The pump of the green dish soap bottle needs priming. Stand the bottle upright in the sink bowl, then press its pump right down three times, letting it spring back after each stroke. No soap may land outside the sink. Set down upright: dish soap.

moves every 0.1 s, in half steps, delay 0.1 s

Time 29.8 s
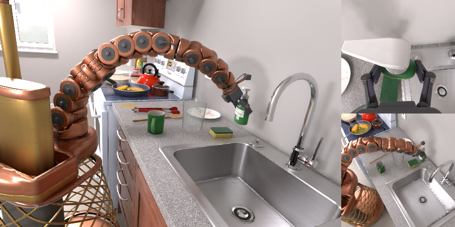C519 R591566485565572522532500405077e492502475

R486504391500510502500
R486512393500510502500
R486524399498508500500
R486536401498508500500
R489552411500506500500
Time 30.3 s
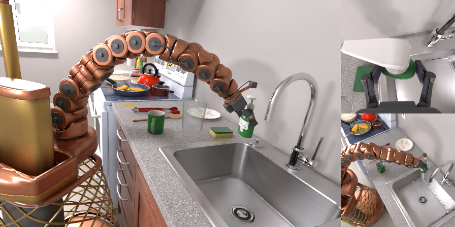C519 R587571457566573517524500403077e490503457

R490564419500506500500
R491580437500506500500
R492590453498504500500
R496600468498504500500
R498602480
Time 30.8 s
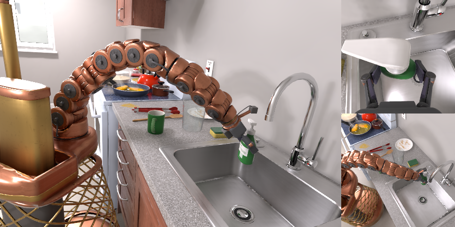C519 R585593440567573514520500402077e493517445

R497606492
R496606498
R498596504
R498584504
R498562504e518540499
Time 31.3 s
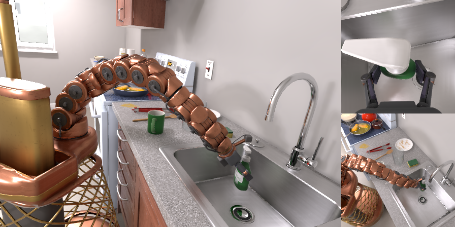C519 R585620439567573514520500402077e497536442

R498538502e514522499
R498520500
hold
R498498500
hold
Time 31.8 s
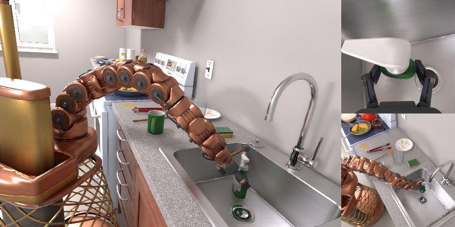C519 R585626439567573513520500402077e499539442

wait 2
R500500500
R500506500
R500510500
R500510500
R498510502
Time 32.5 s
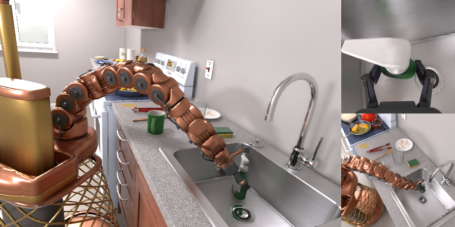C519 R585628439567573513520500402077e500541441

R498510502
R500510502
R500498500
hold
hold
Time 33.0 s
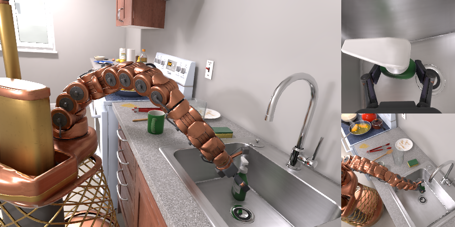C519 R585629439567573513520500402077e500542441

hold
hold
hold
R500500502500500500520
hold
hold
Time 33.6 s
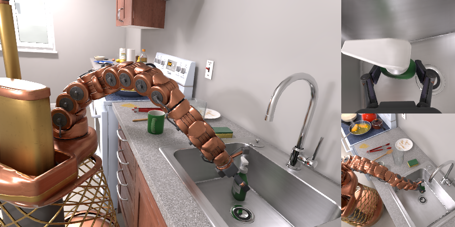C519 R585629439567573513520500402082e500542442

hold
hold
hold
R494494500
R480480496
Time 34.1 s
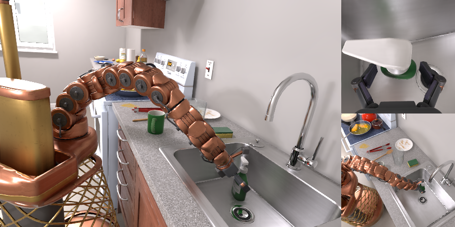C519 R585628439567573513520500402096e499541441

R464462493
R453442490
R451426490500500500460
R465414491500500502460
R481406492500500502460
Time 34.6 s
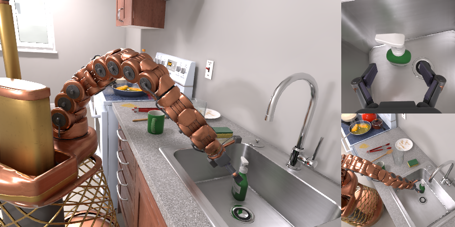C519 R574612437568572513519499402093e488525438

R490414495502500502460
R498426498502498500460
R502448498500498500460
R500466498500500500460
R500484500500500500460
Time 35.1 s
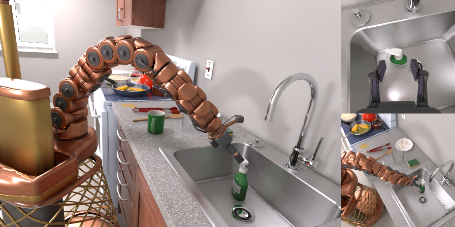C519 R573595437567573513519500402050e484512441

R500494500500500500460
R500500502500500500460
hold
R506500502
R526500504
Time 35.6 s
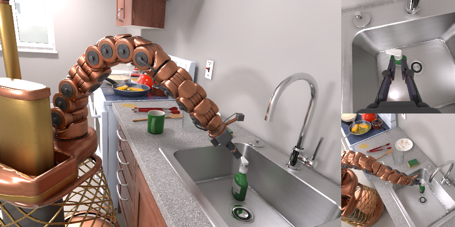C519 R573595437567573513519500402005e485512441

R541502509
R547506510
R546506507
R530512504
R514516503500500498500
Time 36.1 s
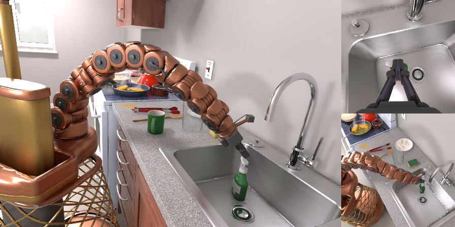C519 R584597439567573513520500402000e493517445

R504524500
R502528500
R502526498
R500524498
R500526500
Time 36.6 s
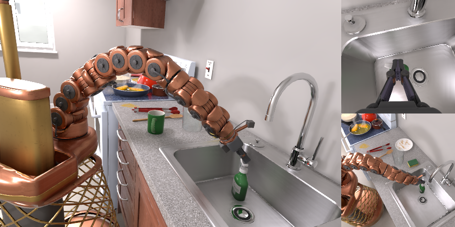C519 R584602439568573514520500402000e494522444

R500526500
R502524498
hold
R502524500
hold
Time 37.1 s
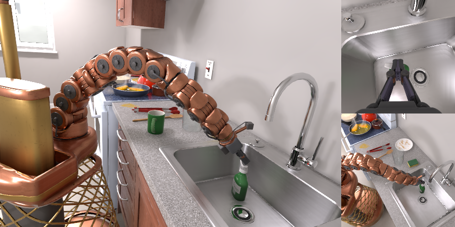C519 R584603439568572514520500402000e494522443

hold
R502510498
R502496498
R502482498
R502478498
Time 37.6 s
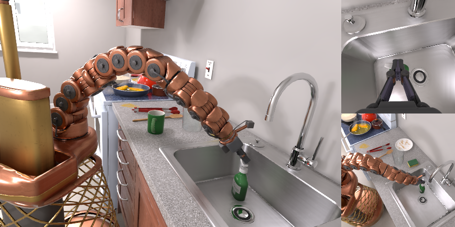C519 R584600439567573514520500402000e494520444

R500478498
R500484498
R500502500
R500522500
R500532500
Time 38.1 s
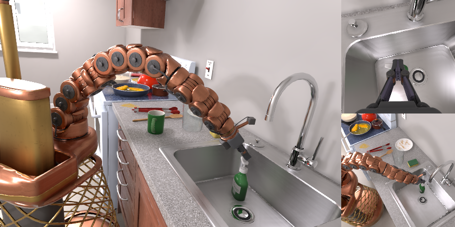C519 R584600439567573513520500402000e494520444

R500532500
R500530500
R500528500
R500524500
R502522500
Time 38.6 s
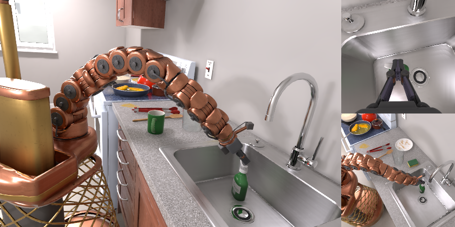C519 R584603439568572513520500402000e494523443

R502510500
R502496500
R500482500
R500478500
R500478500
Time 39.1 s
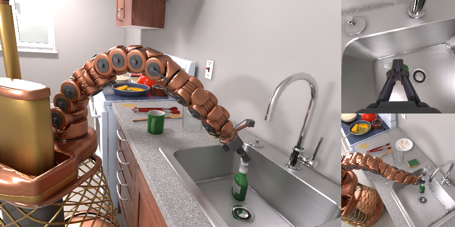C519 R584599439567573513520500402000e494520444

R502484500
R502502500
R500522500
R498532500
R500532500
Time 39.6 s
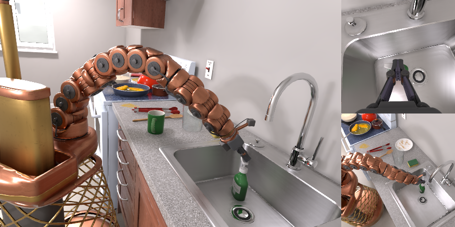C519 R585601439567573513520500402000e494521444

R500530500
R500528500
R500524500
hold
hold
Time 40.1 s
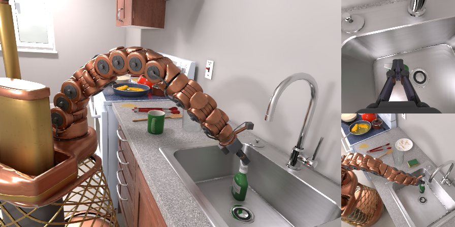C519 R585603439569572513519500402000e494523443

R500504502
R500480502
R498450500
R496428500500500502540
R482412497500500500540
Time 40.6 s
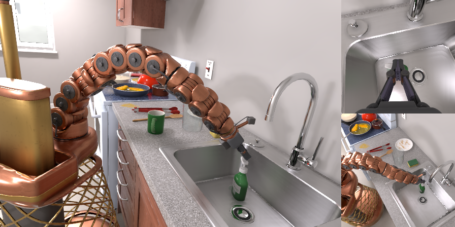C519 R584593439567573513519500402000e492516445

R464412493500500500540
R447420490500498500540
R437434487502498502540
R437444487502500502540
R445458490500500502540e452456504
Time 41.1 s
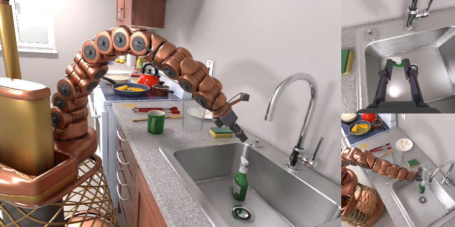C519 R570574436567573513519500402037e477499445

R458466493500500500540e463468505
R470480496500498502540
R484492499502498502540
R494496500502500500533
R500500500500500500500
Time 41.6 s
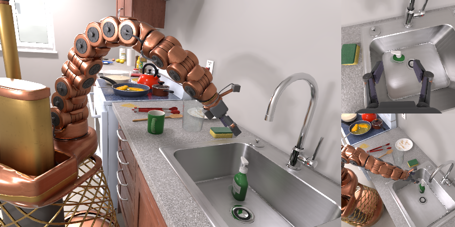C519 R564568435567573513519500402081e471494445

hold
hold
hold
hold
hold
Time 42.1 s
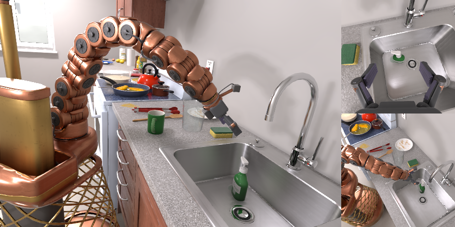C519 R564568435567573513520500402096e471494445

hold
hold
hold
hold
hold
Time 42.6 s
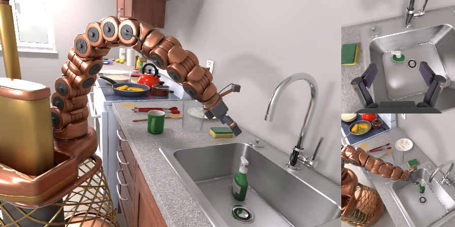C519 R564568435567573513520500402096e471494445

hold
hold
hold
hold
hold
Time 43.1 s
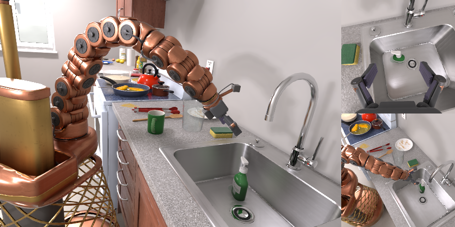C519 R564568435567573513520500402096e471494445

done
